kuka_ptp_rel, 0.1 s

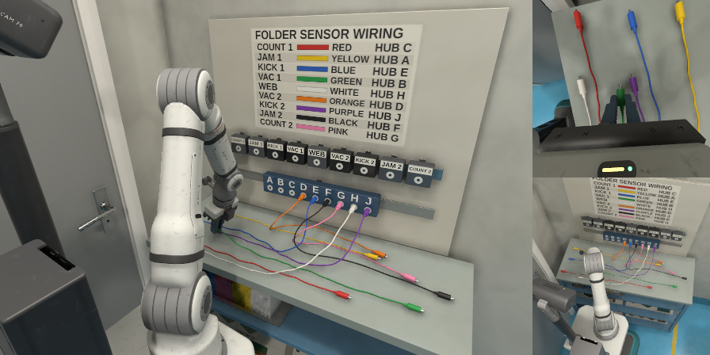R joints -27 21 126 39 29 -96, 432 263 46, 1 35 -94, 100 -3 0, 13. Torso joints 464. Base. Camera -228 -434 671, 73 53 -43, 58 -82 -3

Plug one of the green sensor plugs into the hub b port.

PTP_REL {A1 0.30, A2 -1.33, A3 0.07, A4 -1.72, A5 -0.34, A6 5.32}
GRIP(0.0)
